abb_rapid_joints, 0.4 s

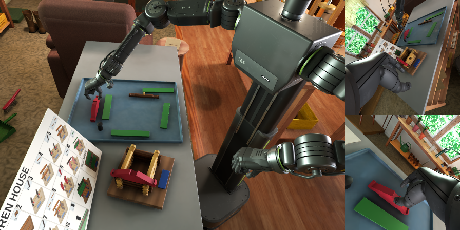R joints 74 53 -112 68 47 -34 79, 597 -436 102, 0 0 -100, 89 -46 0, 17, tips 12 19 105, 13 60 105, 6 36 62, -8 34 55, -18 33 50. L joints 112 84 -116 126 106 -51 -31, 408 256 326, 4 1 -100, -42 91 -1, 17, tips 12 -18 104, 12 -60 105, 6 -36 62, -8 -34 55, -18 -33 50. Torso joints 918. Base. Camera 793 385 861, -44 -53 -72, -83 55 11
T_ROB_R: MoveAbsJ [73.6,53.4,-112.2,68.0,46.7,-33.6,78.7], vmax, fine, tool0;
T_ROB_R: g_MoveTo 16.9;
T_ROB_R: Set_thumb [12.3,18.7,104.5];
T_ROB_R: Set_index [12.8,59.9,105.0];
T_ROB_R: Set_middle [5.6,36.5,61.9];
T_ROB_R: Set_ring [-8.2,33.5,55.3];
T_ROB_R: Set_little [-18.0,32.9,50.1];
T_ROB_L: MoveAbsJ [112.1,84.1,-116.0,125.9,105.6,-51.1,-31.3], vmax, fine, tool0;
T_ROB_L: g_MoveTo 17.3;
T_ROB_L: Set_thumb [12.4,-18.5,104.0];
T_ROB_L: Set_index [12.3,-60.4,105.4];
T_ROB_L: Set_middle [5.6,-36.3,62.3];
T_ROB_L: Set_ring [-8.5,-34.2,55.2];
T_ROB_L: Set_little [-18.1,-32.9,50.1];
Set_torso [917.5];
Set_base [0.0,0.0,0.0];

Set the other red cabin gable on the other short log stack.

T_ROB_R: MoveAbsJ [71.5,52.7,-111.7,64.7,46.7,-32.5,79.9], vmax, fine, tool0;
T_ROB_R: Set_thumb [12.2,18.8,104.5];
T_ROB_R: Set_index [12.7,59.7,105.0];
T_ROB_R: Set_middle [5.6,36.5,62.0];
T_ROB_R: Set_little [-17.8,32.9,50.2];
T_ROB_L: g_MoveTo 17.1;
T_ROB_L: Set_thumb [12.2,-18.3,104.0];
T_ROB_L: Set_index [12.1,-60.5,105.4];
T_ROB_L: Set_middle [5.6,-36.4,61.7];
T_ROB_L: Set_ring [-8.5,-34.2,54.7];
T_ROB_L: Set_little [-17.6,-32.9,50.0];
Set_base [0.0,0.2,0.0];
